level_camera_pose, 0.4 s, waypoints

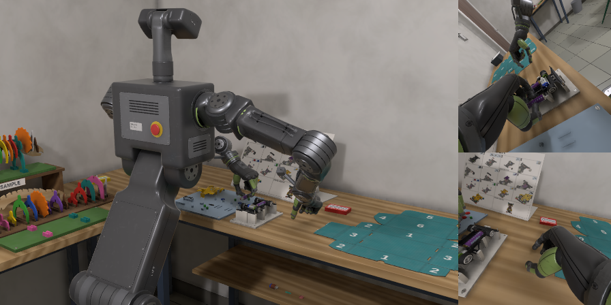R 232 617 1696, -28 86 44, 67 -15 73, 17, tips 15 24 124, 15 70 125, 7 44 74, -10 40 66, -21 39 60. L 63 607 1829, 11 99 -9, -76 15 63, 3, tips 18 -33 107, 19 -58 109, 7 -45 63, -10 -42 56, -22 -41 51. Base. Camera 664, 0 23 97, 100 0 0
R558654674472586544567485573017t500500500i500500500m500500500r500500500l500500500 L516652707511599491424515563003t500500500i500500500m500500500r500500500l500500500 B500500500

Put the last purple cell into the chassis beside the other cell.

Rm500499499l500500499 L525652701516598487425520563000t500496498i501505497
